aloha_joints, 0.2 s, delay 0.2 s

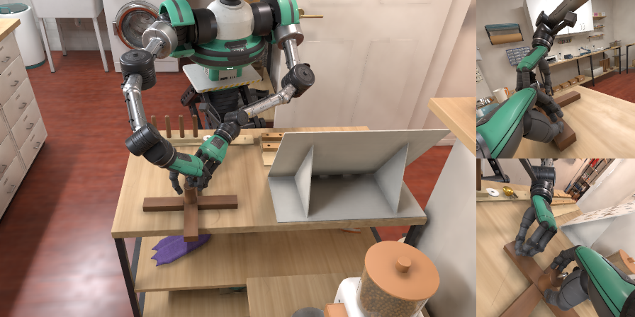R joints 92 42 -86 36 124 -91 -97, 591 -357 68, 0 0 -100, 1 100 0, 39, tips 15 20 124, 24 74 126, 6 74 125, -10 40 66, -21 39 59. L joints 65 -6 -79 68 24 -25 62, 499 -322 38, 5 -62 -78, -76 49 -43, 5, tips 16 -37 124, 24 -57 125, 6 -57 125, -10 -40 66, -22 -39 59. Torso joints 232. Base. Camera 1338 -581 757, -71 35 -61, 42 91 3
[1.133, -0.105, -1.386, 1.195, 0.413, -0.436, 1.085, 0.05, 0.016, -0.037, 0.124, 0.024, -0.057, 0.125, 0.006, -0.057, 0.125, -0.010, -0.040, 0.066, -0.022, -0.039, 0.059, 1.599, 0.736, -1.493, 0.620, 2.165, -1.586, -1.690, 0.40, 0.015, 0.020, 0.124, 0.024, 0.074, 0.126, 0.006, 0.074, 0.125, -0.010, 0.040, 0.066, -0.021, 0.039, 0.059, 0.232, 0.000, 0.000, 0.000]

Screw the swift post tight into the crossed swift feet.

[1.127, -0.112, -1.392, 1.176, 0.410, -0.430, 1.082, 0.20, 0.010, -0.023, 0.126, 0.024, -0.056, 0.125, 0.006, -0.057, 0.125, -0.010, -0.040, 0.066, -0.021, -0.039, 0.060, 1.598, 0.733, -1.490, 0.607, 2.164, -1.582, -1.686, 0.30, 0.015, 0.024, 0.124, 0.023, 0.067, 0.125, 0.006, 0.069, 0.125, -0.010, 0.041, 0.065, -0.021, 0.039, 0.059, 0.231, 0.000, 0.000, 0.000]
